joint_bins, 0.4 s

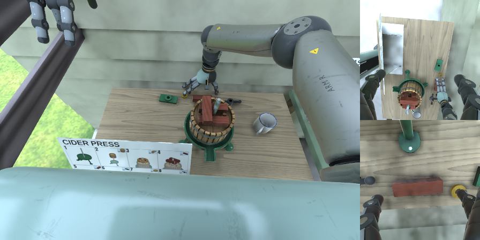R joints 92 4 -128 54 -60 27 54, 634 -94 70, -8 3 -100, -2 100 3, 126, tips 0 -73 145, 23 99 132, 0 71 147, -23 103 129. L joints 163 21 -141 101 -78 59 -38, 461 234 521, -2 10 -99, 100 1 -2, 118, tips 0 69 145, 23 -102 129, 0 -67 147, -23 -103 129. Torso joints 709. Base. Camera 120 4 697, 48 2 -88, 5 -100 0

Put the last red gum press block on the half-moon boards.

115 127 134 114 126 122 117 255 128 128 128 128 128 128 128 128 128 128 128 128 128 128 128 128 128 128 128 239 128 128 128 128 128 128 128 128 128 128 128 128 128 128 128 128
